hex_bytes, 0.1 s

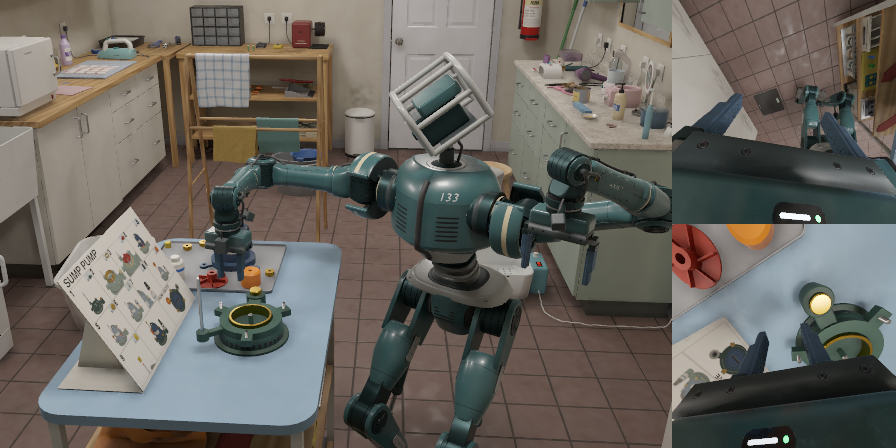R -271 818 1614, 0 100 0, 95 0 -32, 46. L 423 606 1214, 0 100 1, -80 0 59, 110. Base. Camera 924, 0 39 92, 100 0 0

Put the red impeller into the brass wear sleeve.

8AC72080080B7FA959961800800800800800800000800800800
